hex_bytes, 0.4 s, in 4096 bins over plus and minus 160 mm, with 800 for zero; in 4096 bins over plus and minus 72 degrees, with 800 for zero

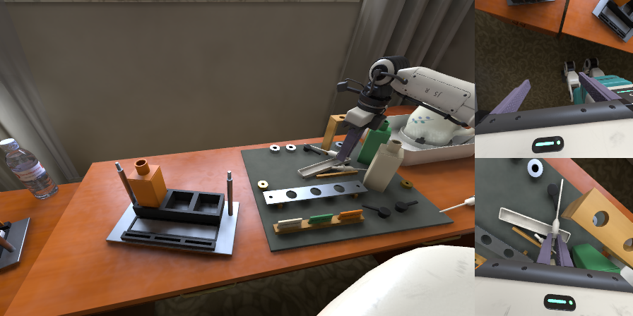R 333 385 516, -6 100 7, 79 0 61, 12. L -367 65 -81, 0 100 0, 83 0 56, 128. Base. Head -34 37. Camera 432, 0 61 79, 100 0 0

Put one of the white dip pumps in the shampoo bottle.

8896B3668800800800FFF800800800800800800000800800800800800
